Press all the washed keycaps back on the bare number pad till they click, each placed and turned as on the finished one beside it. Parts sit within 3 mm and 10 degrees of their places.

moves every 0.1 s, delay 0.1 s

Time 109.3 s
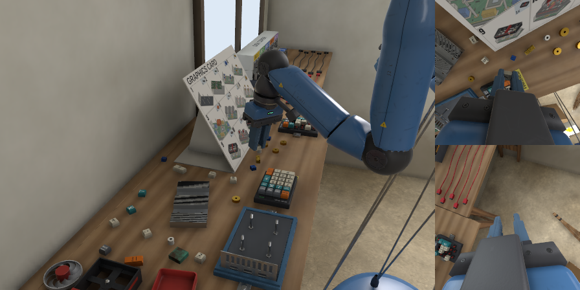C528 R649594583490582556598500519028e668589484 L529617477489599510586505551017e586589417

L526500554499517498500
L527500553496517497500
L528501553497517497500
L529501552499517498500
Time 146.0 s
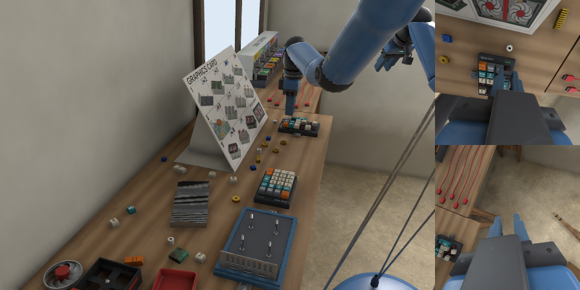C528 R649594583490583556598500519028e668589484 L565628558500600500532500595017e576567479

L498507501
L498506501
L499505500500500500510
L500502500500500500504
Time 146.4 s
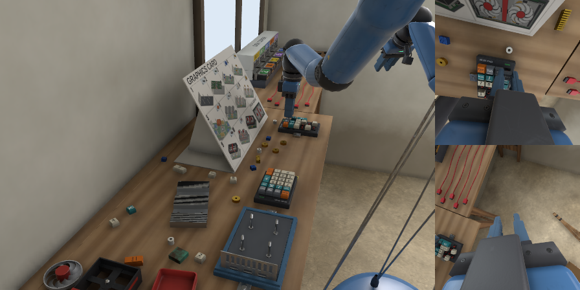C528 R649594583490582556598500519028e668589484 L564630558500600500532500595017e575567479

hold
hold
hold
L501498501
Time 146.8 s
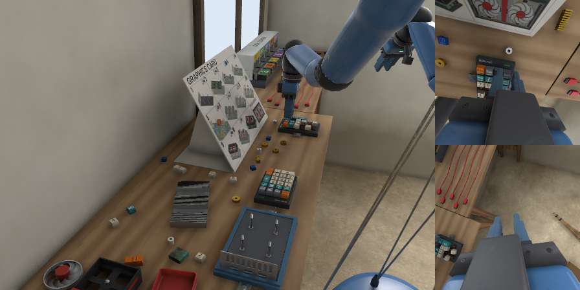C528 R649594583490582556598500519028e668589484 L564631558500600500532500595021e575566480

L501496503
L502497507501500499500
L504500509503500499500
L503506507
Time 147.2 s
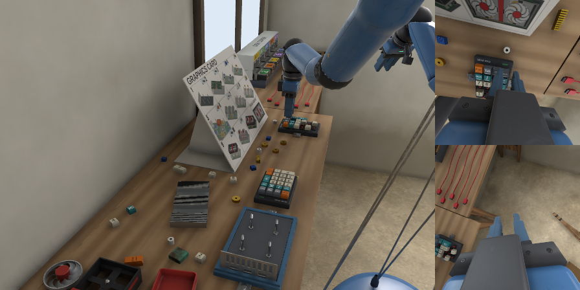C528 R649594583490582556598500519028e668589484 L565630561501600501532499595021e575565481

L501512502
L500515500
L500520500
L500520500
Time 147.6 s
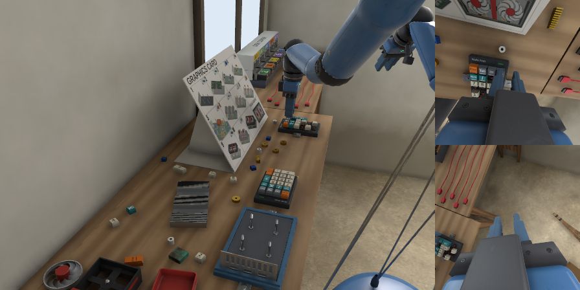C528 R650593582489582556598500519028e668589484 L565631562500600503532498595022e575564482

L500520499
hold
hold
L500502499500501500500
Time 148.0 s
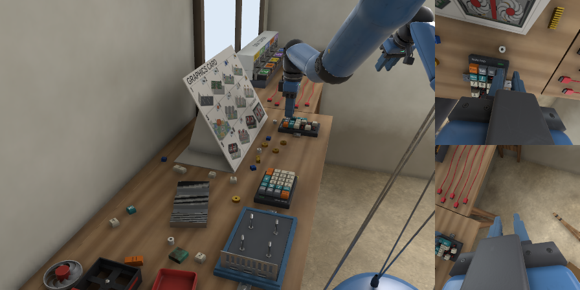C528 R650594582489582556598500519028e668589484 L565631562500600501532499595022e575563483

L499484498499501500506
L495470493
L492467481500500500500
L486476465500501500500
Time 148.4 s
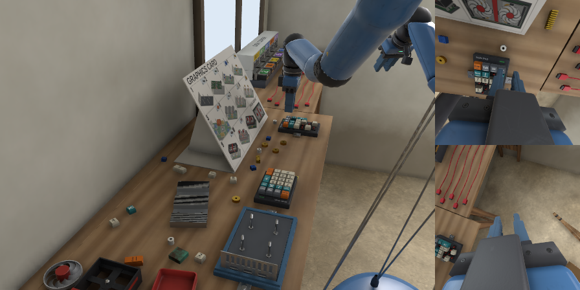C528 R649594584490583555598500519028e668589485 L564625561500600500533500594021e575566481

L480486453
L476495447500502500500
L475499446
L475501445502502501500
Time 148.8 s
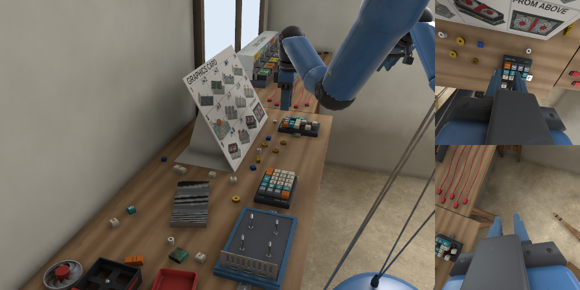C528 R649594583489582556598500519028e668589484 L555618539500600501535499594028e573579461

L475500445504502502500
L475500445505501503500
L475500445505501503500
L475500445502502503500
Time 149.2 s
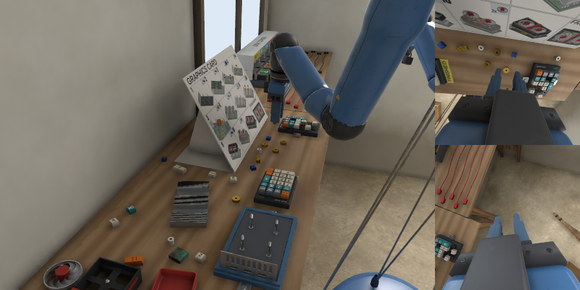C528 R649594583489583555598500519028e668589484 L546618518498600507537495593028e574586444

L475500445
L475500446501501503500
L474500445502502505500
L474500444500502505500
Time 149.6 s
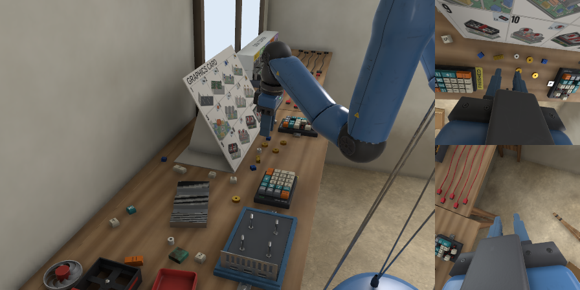C528 R649594583489583555598500519028e668589484 L534618491494599511540492591028e582589422

L475500444498501504500
L475500444497501503500
L475500444497501503500
L475500444496501503500
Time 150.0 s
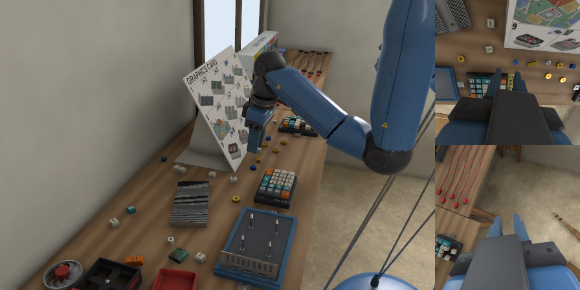C528 R649594583489582556598500519028e668589484 L523618466489599510543496590028e590589416

L475500443496501502500
L475500443496501502500
L475500443495501502500
L474500443495501501500
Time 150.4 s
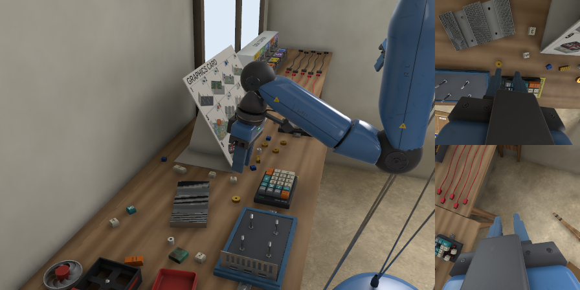C528 R649594583489582556598500519028e668589484 L514618444487599506544501590028e592589417

L474500443495501501500
L475500443496502501500
L476500443496502500500
L476501444496501497500
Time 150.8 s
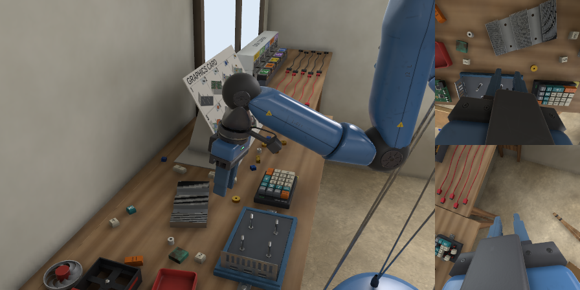C528 R649594583489583555598500519028e668589484 L502618416485599501547506588028e583589420

L477506446498501494500
L482517454500501491500
L487526465501501490500
L493529479500501493500
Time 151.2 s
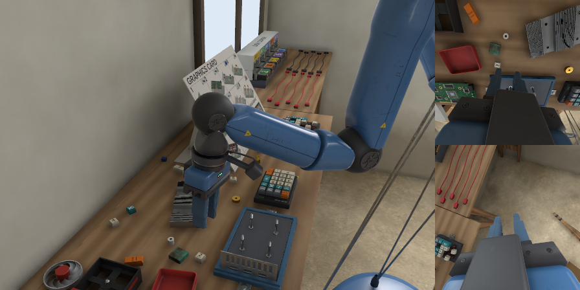C528 R649594583489582556598500519028e668589484 L493623395496600500549502587028e568588415

L497526491
L500518497499501500500
L501510499
L500505500
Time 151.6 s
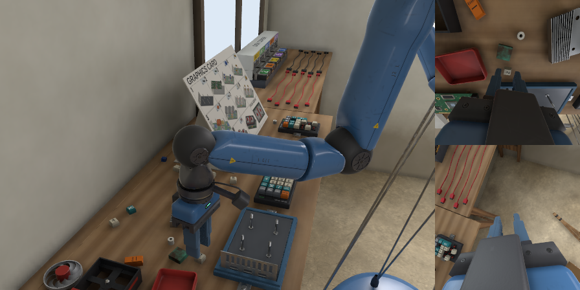C528 R649594583489583556598500519028e668589484 L492633391501600500550500586028e567587415

hold
L500501500
hold
hold
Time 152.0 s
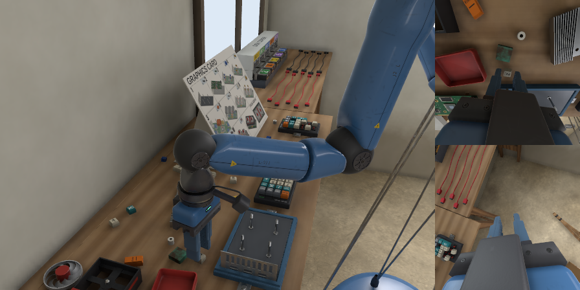C528 R649594583490582556598500519028e668589484 L492634391500600499550500586028e567588415

hold
L500505500501499500500
L501510500
L501510500
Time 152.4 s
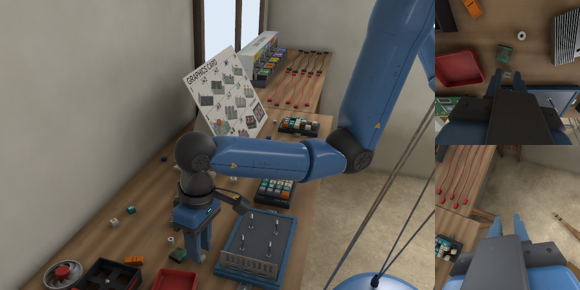C528 R649594583490582556598500519028e668589484 L492636391500600500550499587028e567588415

L500506500
L500503500
hold
hold
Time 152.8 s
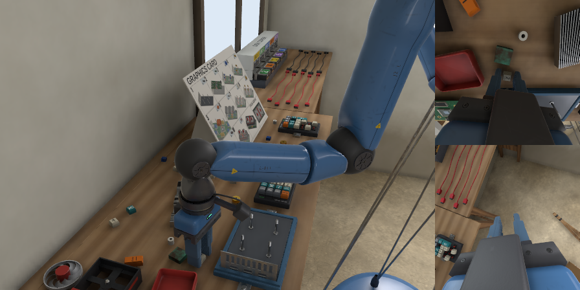C528 R649594583490582556598500519028e668589484 L492638391500600500550500587028e568588415

L500499500500500500485
hold
hold
hold
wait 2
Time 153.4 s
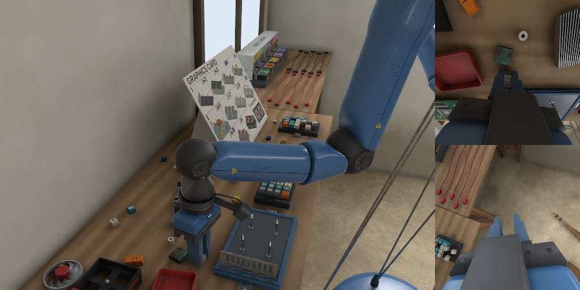C528 R649594583490582556598500519028e668589484 L492638391500600500550499587017e568588415

L500500500500500500495
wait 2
L500491500
L500481501500499501500
L500472505499496503500
L502466511499493505500
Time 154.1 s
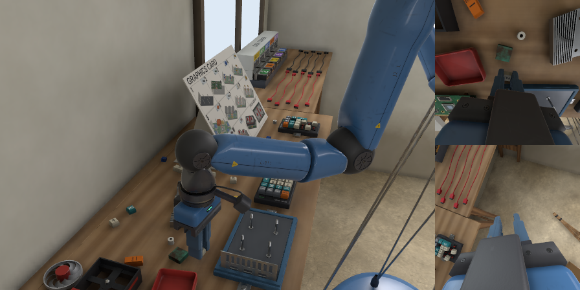C528 R649594583490582556598500519028e668589484 L492631392498600500547501588017e568588415

L506465524499489506500
L510470539500486506500
L515482550502484506500
L520492556504484506500
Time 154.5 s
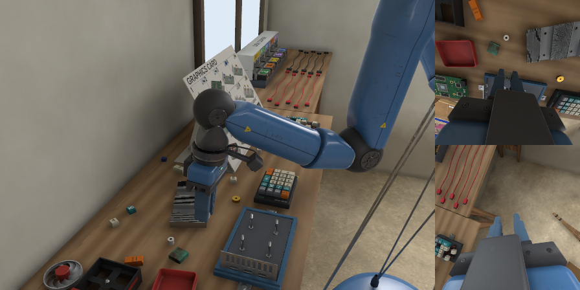C528 R649594583490582556598500519028e668589484 L495618405490599498531506595017e573589418

L525498558505484504500
L528500558506484501500
L529501557507484499500
L530501556507484498500
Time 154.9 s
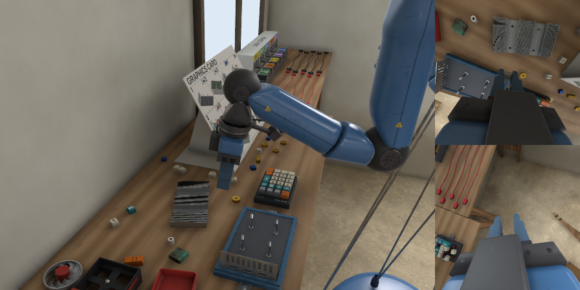C528 R649594583490582556598500519028e668589484 L508617434485599502503499600017e589589419

L532501556507484498500
L533501555507484497500
L534501555506485497500
L535501555506485496500
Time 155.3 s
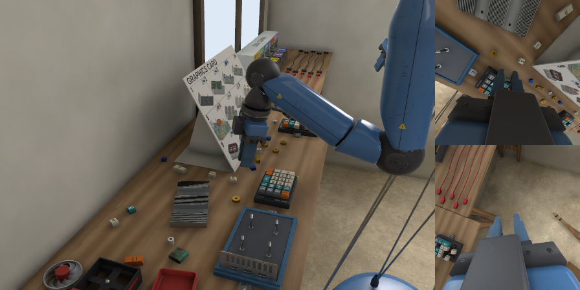C528 R649594583490582556598500519028e668589484 L522617458487599507479490597017e592589414

L535501554506484495500
L535500554505484495500
L536500554504484495500
L537501553504484495500
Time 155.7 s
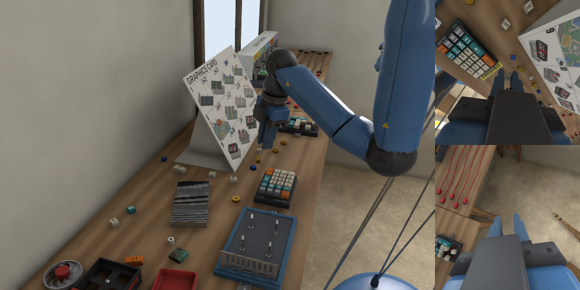C528 R649594583490582556598500519028e668589484 L537617482491599511456486588017e587589416

L537501553504484495500
L537500553503484495500
L537500552500484494500
L538501552498484494500
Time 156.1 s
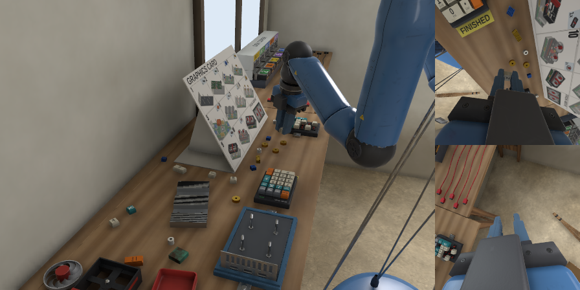C528 R649594583490582556598500519028e668589484 L553617505495599512434488574017e581589428

L537501552498484495500
L536500552499484496500
L536500552495484496500
L535502550491484497500
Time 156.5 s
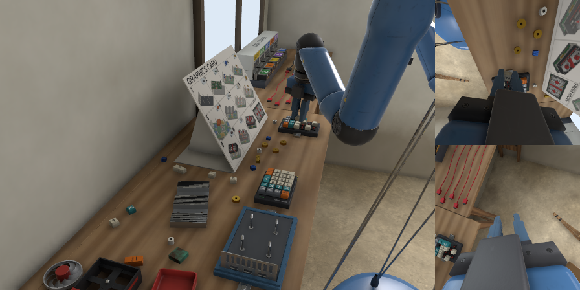C528 R649594583490582556598500519028e668589484 L569618528499600506418496556017e580584449

L530509543494484498500
L523516534498484499500
L513519520500487500500
L505518508501491500500
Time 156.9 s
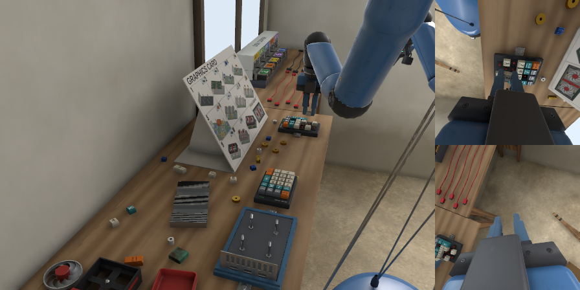C528 R649594583490583555598500519028e668589484 L579622542500600499408500538017e581578463

L501514502501495500500
L500508500
L500504500
hold
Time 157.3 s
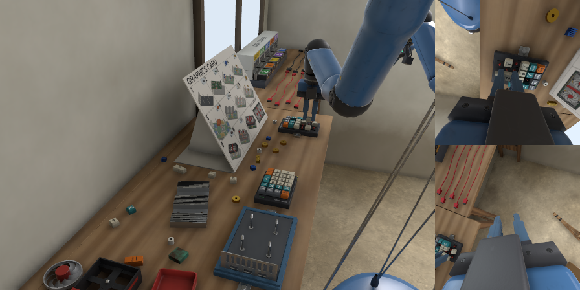C528 R649594583490582556598500519028e668589484 L579628543500600500405500532017e582578464

hold
hold
hold
L500504498
L500508498
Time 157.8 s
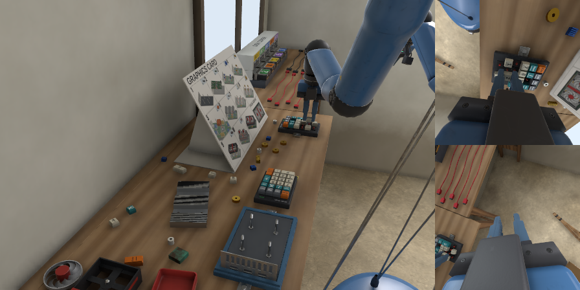C528 R649594583490582556598500519028e668589484 L579628543500600500405500532017e582578464

L500507499
L500504500500500500510
L500502500500500500504
hold
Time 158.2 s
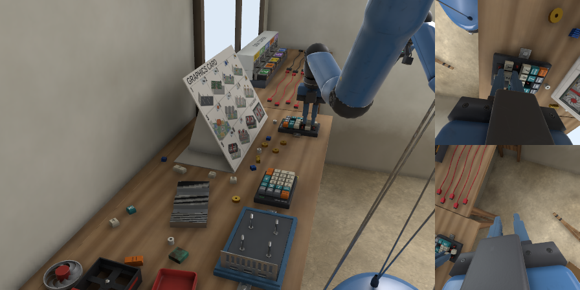C528 R649594583490583556598500519028e668589484 L579631543500600500405500532017e582578463

L500500500
hold
L501497499
L503495498500500499500
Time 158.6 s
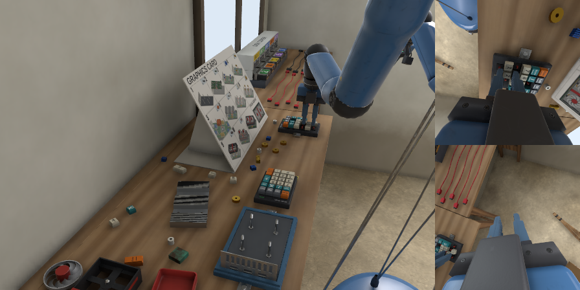C528 R649594583490582556598500519028e668589484 L579631543500600500405500532021e582578463

L507497497500500498500
L510500497499500498500
L508506498
L503512499500500499500
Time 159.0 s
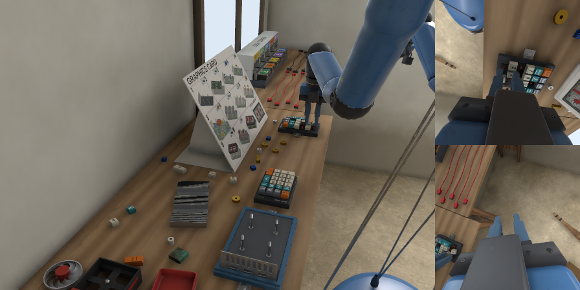C528 R649594583490582556598500519028e668589484 L582630542502600499405502532021e583579463

L500514499
L500518499
L500519499
hold
